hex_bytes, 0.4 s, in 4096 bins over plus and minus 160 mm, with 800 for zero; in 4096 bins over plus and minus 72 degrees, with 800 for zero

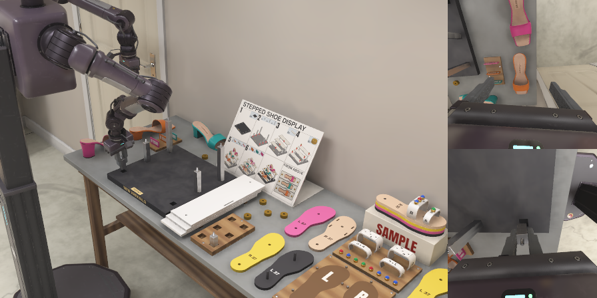R -402 1032 1802, 0 98 22, -72 15 -68, 19. L -407 837 2159, 1 100 0, -56 0 83, 110. Base. Camera 1106, 0 48 88, 100 -1 0

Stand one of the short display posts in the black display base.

80480A812800800800FFF8017F87FE800800800000800800800
